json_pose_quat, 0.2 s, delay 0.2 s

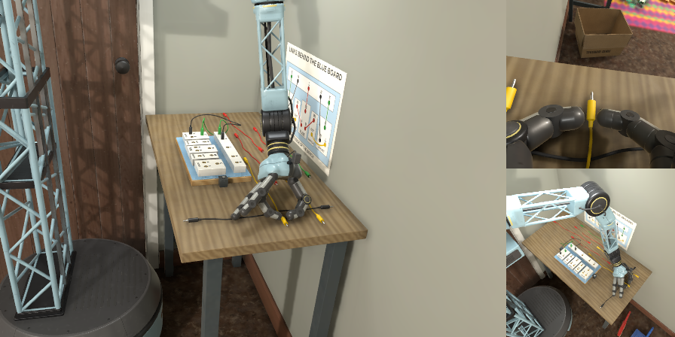R 609 -455 10, -5 -71 -70, -99 -7 14, 13, tips 0 -19 158, 30 122 159, 0 17 160, -30 124 157. Camera 265 -1342 616, 24 86 -44, 97 -23 8
{"arm": {"position": [0.609, -0.455, 0.010], "rotation": [0.307, 0.694, -0.608, 0.235], "gripper": 0.013, "thumb": [0.000, -0.019, 0.158], "index": [0.030, 0.122, 0.159], "middle": [0.000, 0.017, 0.160], "ring": [-0.030, 0.124, 0.157]}}

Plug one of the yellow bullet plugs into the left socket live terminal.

{"arm": {"position": [0.609, -0.455, 0.009], "gripper": 0.002, "thumb": [0.000, -0.014, 0.158], "index": [0.030, 0.124, 0.157], "middle": [0.000, 0.010, 0.160], "ring": [-0.030, 0.125, 0.157]}}
